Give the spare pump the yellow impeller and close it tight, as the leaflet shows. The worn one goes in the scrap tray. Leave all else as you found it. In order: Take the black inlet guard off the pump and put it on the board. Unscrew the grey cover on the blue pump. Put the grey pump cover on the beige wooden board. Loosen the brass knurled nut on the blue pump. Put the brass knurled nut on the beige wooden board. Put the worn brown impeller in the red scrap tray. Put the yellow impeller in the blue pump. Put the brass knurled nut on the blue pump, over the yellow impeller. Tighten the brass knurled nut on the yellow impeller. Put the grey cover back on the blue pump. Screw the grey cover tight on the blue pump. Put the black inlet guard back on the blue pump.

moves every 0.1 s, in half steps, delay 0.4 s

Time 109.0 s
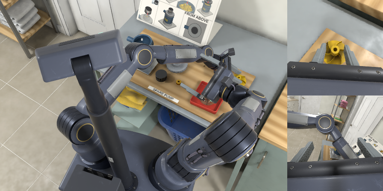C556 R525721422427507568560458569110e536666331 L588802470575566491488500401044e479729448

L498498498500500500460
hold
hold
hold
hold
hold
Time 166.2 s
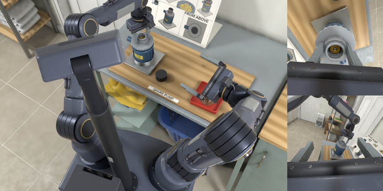C556 R525721422427507568559458569110e536667331 L479772510500600500409500459054e434691450

L498498498500604500500
L498498498500600500500
L498498498500600500500
L498498498500602500500e482516514
L498498498498602500500
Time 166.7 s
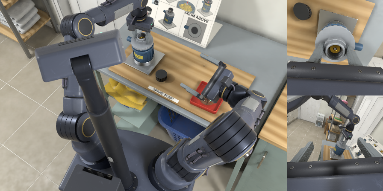C556 R525721422427507568559458569110e536667331 L479773510500600500415500553054e430693452

L498498498498604500500
L498498498498604500500
L498498498498602500500
L498498498498602500500
L498498498498604500500
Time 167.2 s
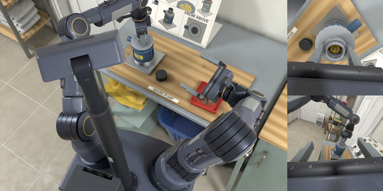C556 R525721422427507568559458569110e536666331 L479773510500600501496499600054e426697455

L498498498498604500500e488520512
L498498498498604502500
L498498498500604502500
L498498498500604502500
L498498498500602502500
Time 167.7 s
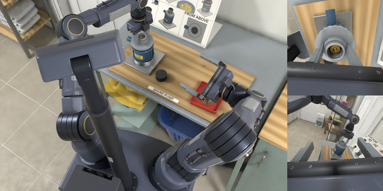C556 R525721422427507568559458569110e536666331 L479773510500600500581500559054e422700457

L498498498500604502500
L498498498500594502516e492520510
L498498498500560502500
hold
hold
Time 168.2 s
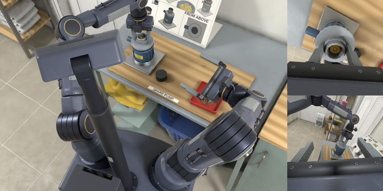C556 R525721422427507568559458569110e536666331 L479773510500600500594500466054e419704460

hold
hold
hold
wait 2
L500498498
hold
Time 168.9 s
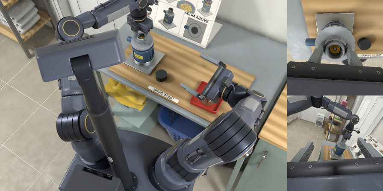C556 R525721422427507568559458569110e536666331 L479773510500600500576500435054e418707461

hold
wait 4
L500498498500458500500
L500498498500414500500
L502498498502400500500
L500500498502396500500
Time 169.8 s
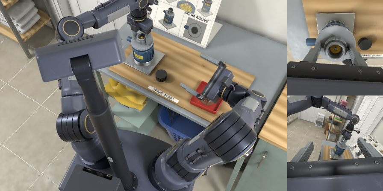C556 R525721422427507568559458569110e536666331 L479773510499600500576501435070e418707461

L500498498500396500500
L500498498500398500500
L500498498502398500500e507490495
L498498498502398500500
L498498498500396500500
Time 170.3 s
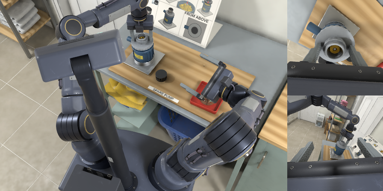C556 R525721422427507568559458569110e536666331 L479773510499600500600501500070e420703459

L500498498500396500500
L500498498500398500500
L499498496500398500500
L500498498500396500500
L500498498502398500500
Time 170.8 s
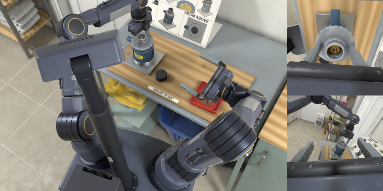C556 R525721422427507568559458569110e536666331 L479773510500600500555500584070e423700457

L498498498502396500500e511492494
L500498498500398500500
L500500498500400500500
L500498498500396498500
L497498496500396498500
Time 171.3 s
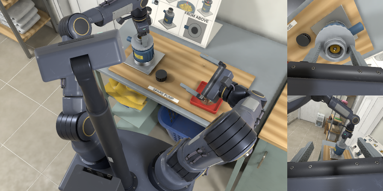C556 R525721422427507568559458569110e536666331 L479773510500600500461500592070e427696454

L500498498500398500500
L500498498500400500500
L500498498500396500500
L498498498500398500500
L498498498500398500500e513496495
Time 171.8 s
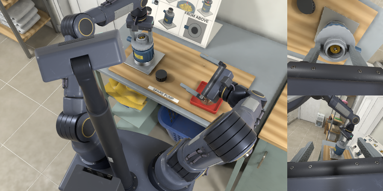C556 R525721422427507568559458569110e536667331 L479773510500600500402500518070e431693452

L500498498500400500500
L500500498500400500500
L500500498500398500500
L500498498500404500500
L498498498500440500500
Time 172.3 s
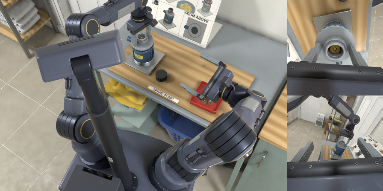C556 R525721422427507568559458569110e536666331 L479773510500600500430500428070e436691449

L498498498500480500500
hold
L500498498502500500460
L500498498502502500460
L498498498500502500460
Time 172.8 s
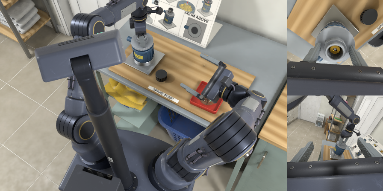C556 R525721422427507568560458569110e536666331 L480773510500600500506500400070e441689447

hold
L498500498500500500460
L498500498500500500490
L498500498500500500490
L498500498500500500490
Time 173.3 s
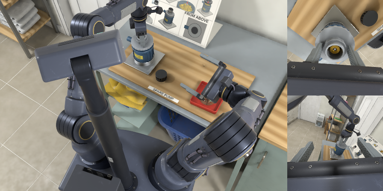C556 R525721422427507568559458569110e536666331 L480773510500600500507500400056e441689446

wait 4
L498500498500542500500
L498500498500586500500
L498500498500602500500
L498500498500604500500
L498500498500604500500
L498500498500602500500
L500500500500600500500e478512514
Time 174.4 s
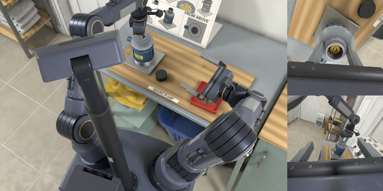C556 R525721422427507568559458569110e536666331 L480773510500600500476500403055e439689447

L500500500500600500500
L500500500500604500500
L500500500500602500500
L500500500500602500500
L500500500500604500500
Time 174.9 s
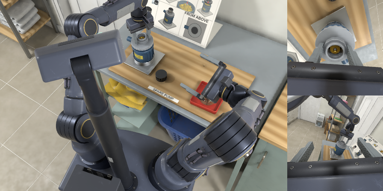C556 R525721422427507568559458569110e536666331 L479773510500600500406500466055e434691450

L500500500500604500500
L502500500500602498500
L502500500500602498500e482518512
L502500500500604498500
L502500500500600498500
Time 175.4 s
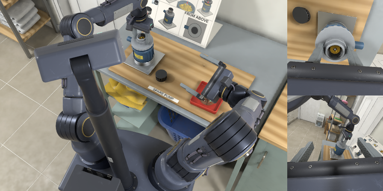C556 R525721422427507568559458569110e536666331 L479773510500600500420500560055e429694453

L502500498500602498500
L502500498500604498500
L502500498500602498500
L502500498500604500500
L502500498500604500500e486520513
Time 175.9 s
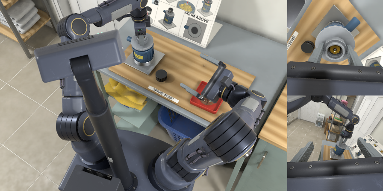C556 R525721422427507568559458569110e536667331 L479773510500600500505500600055e425698456

L502500498500602500500
L501498496500602500500
L501498496500588500500
L501498496500576500500
L500498498500568498500
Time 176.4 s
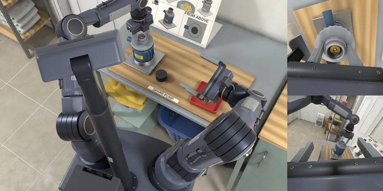C556 R525721422427507568559458569110e536666331 L479773510500600500586500551055e421701458

L500500500500564498490
L500498498500542500490
L499498496500518500490
hold
hold
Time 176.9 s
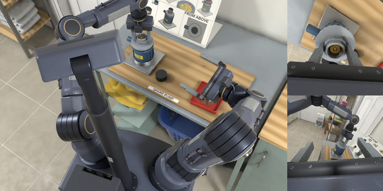C556 R525721422427507568559458569110e536666331 L479773510501600500597499476055e419704460

hold
hold
L500498498500506500521
hold
hold
hold
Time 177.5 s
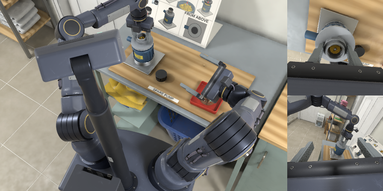C556 R525721422427507568559458569110e536666331 L479773510500600500592500460055e419705460

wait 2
L500470498504500499500
L503442495507500497500
L519446474517500493500e481464475
L535466448526502489500
L544482434530502488500
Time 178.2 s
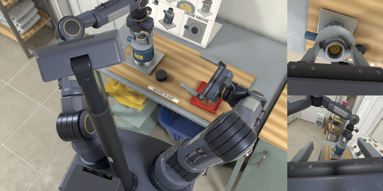C556 R525721422427507568559458569110e536666331 L479773510500600500591500458076e419705461

L546492432530502486500
L549496429532502486500
L547500430534502485500
L543516439531502484500
L537536450529502484500e519482484
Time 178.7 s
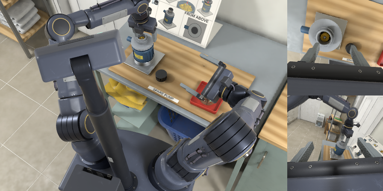C556 R525721422427507568559458569110e536666331 L486763501508598518590500457076e414694452

L524564469528502486500e528500507
L511586486524502487500e536520526
L503592495520502490500e536536540
L502586500518502490500e532550547
L500566502515500491500e525550544
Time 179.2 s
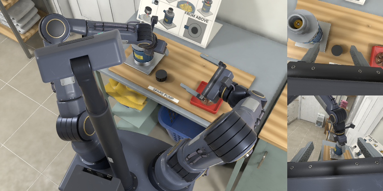C556 R525721422427507568559458569110e536667331 L498766484522586546590501456076e415684443

L500546500511500494500
L500522500
L498506500
hold
hold
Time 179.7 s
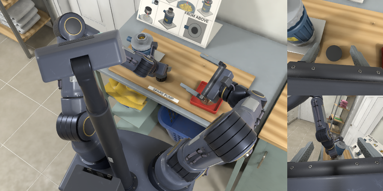C556 R525721422427507568560458569110e536666331 L500789482531574560589500454076e424694453

L500522498
L499544496
L498546498
L498536498
L498528498
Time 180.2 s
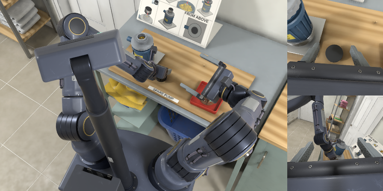C556 R525721422427507568559458569110e536666331 L500793483532572562589500454076e425696455

L498520498
L500510498
L500502498
hold
L498498498500500498460
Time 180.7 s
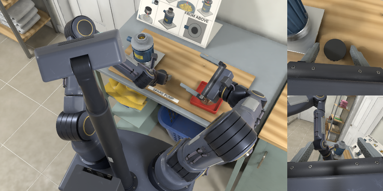C556 R525721422427507568559458569110e536666331 L500804482532572562589500454076e428705460

L498498498500500498460
L500498498500500500460
L500498498
hold
L498500498500500500460
L498498498500500500460
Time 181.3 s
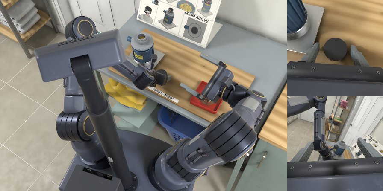C556 R525721422427507568559458569110e536666331 L500805482532572562589499454076e428706461

L500498498500500500490
L500498498500500500490
L500500500500500500490
hold
L498498498
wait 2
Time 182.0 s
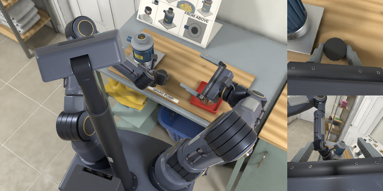C556 R525721422427507568559458569110e536666331 L500805482532572562589500454053e429706461

hold
L500472498500498500500
L498444498500496500500e485460476
L498424498500494500500
L498412500500494500500
L500402498500494500500
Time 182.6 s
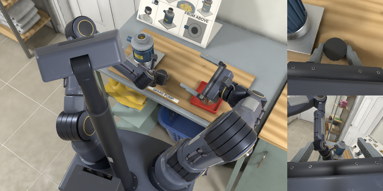C556 R525721422427507568559458569110e536666331 L500804482531572562589500455053e429706461

L498400498502492500500
L494406503502492500500e472452450
L488406512500492500500e466460454
L472422534500490500500
L460442555500488500500
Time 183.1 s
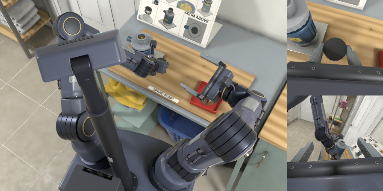C556 R525721422427507568559458569110e536666331 L500781482528572563591500459053e424690450

L449470571500488500500
L444492578500488500500
L444502576502488500500
L451504564502490500500
L461502550500494500500
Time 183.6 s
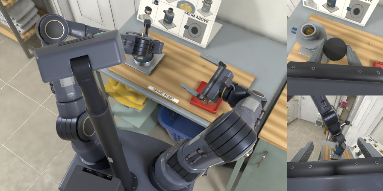C556 R525721422427507568559458569110e536666331 L493761492522572566595500468053e414680438

L470500536500496500500
L483500520
hold
hold
hold
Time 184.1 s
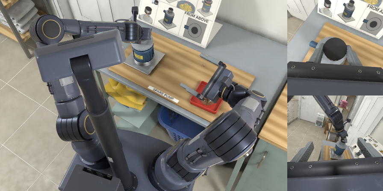C556 R525721422427507568559458569110e536666331 L481761510517572567597500476053e409682440

hold
L500504498500498500500
L500512498
L500514498
L500510498
L498508498
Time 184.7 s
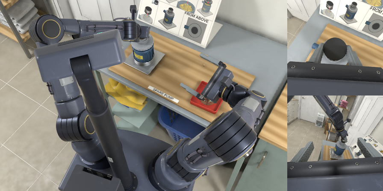C556 R525721422427507568559458569110e536666331 L480762512516572568597500477053e409682440

L497510496
L497510496e498508509
L500508500
L500504498
L500506498
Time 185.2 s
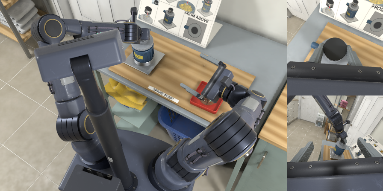C556 R525721422427507568559458569110e536666331 L480765512515572568598500478053e410683442

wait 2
L500500498
L500496498
hold
L500494498
hold
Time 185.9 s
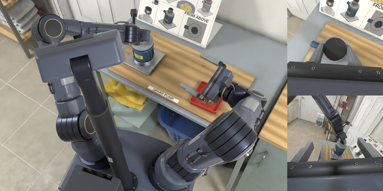C556 R525721422427507568559458569110e536666331 L480766512516572568598500478053e410685443

hold
L500496498
L500498498500500502531
hold
hold
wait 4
